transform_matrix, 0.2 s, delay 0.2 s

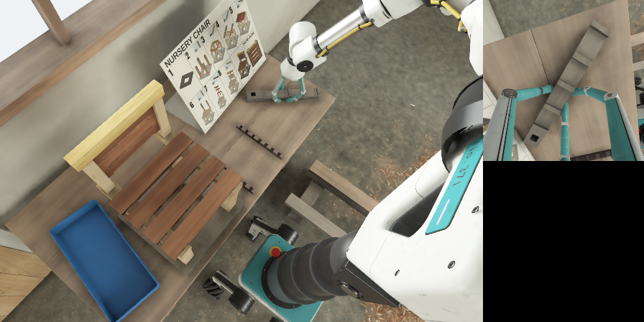R 410 -490 -14, 0 0 -100, -69 73 0, 36, tips 0 -30 199, 17 14 198, -17 14 198. Base. Camera 176 205 966, 18 -36 -92, -79 -60 8
matrix: -0.727 -0.687 0.001 0.410 -0.687 0.727 0.000 -0.490 -0.001 -0.001 -1.000 -0.014; gripper: 0.036; thumb: 0.000 -0.030 0.199; index: 0.017 0.014 0.198; middle: -0.017 0.014 0.198
base: 0.000 0.000 0.000

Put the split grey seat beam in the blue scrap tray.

matrix: -0.727 -0.687 0.002 0.384 -0.687 0.727 0.000 -0.497 -0.001 -0.001 -1.000 0.046; gripper: 0.020; thumb: 0.000 -0.013 0.195; index: 0.008 0.002 0.194; middle: -0.008 0.000 0.194
